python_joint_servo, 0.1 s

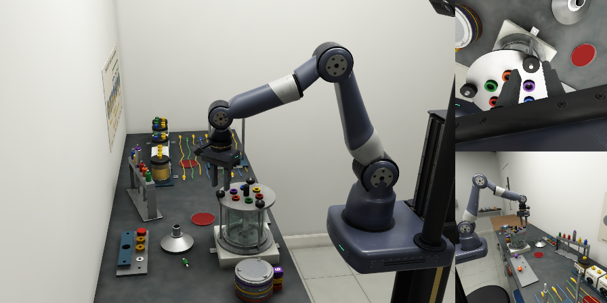R joints 6 31 80 0 69 127, 524 -49 1093, 0 0 -100, 73 -68 0, 34. Torso joints 582. Base. Camera 674 1135 1713, -13 -91 -39, -99 14 0
arm.servo_j([0.106, 0.545, 1.391, -0.002, 1.206, 2.220])
arm.gripper.move(0.034)
torso.move(0.582)
base.move(0.000, 0.000, 0.000)

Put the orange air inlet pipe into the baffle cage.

arm.servo_j([0.106, 0.521, 1.360, -0.002, 1.261, 2.219])
